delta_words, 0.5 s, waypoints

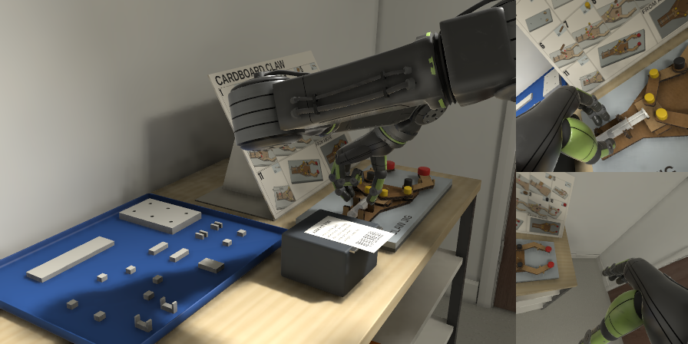R 533 88 1046, 0 100 0, -29 0 96, 96, tips 15 -12 123, 21 106 124, 4 106 125, -13 107 122, -28 104 102. L 187 384 972, 3 100 5, 84 0 -54, 27, tips 15 -26 125, 23 -67 126, 6 -68 125, -10 -40 66, -22 -40 59. Base. Camera 450, 0 33 94, 100 0 0

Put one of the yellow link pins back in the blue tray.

R right 0 L right 5 up 79 near 18 tipaway 0 open 1t500501500i500499500m500500500r500500499l501501501 B500500500
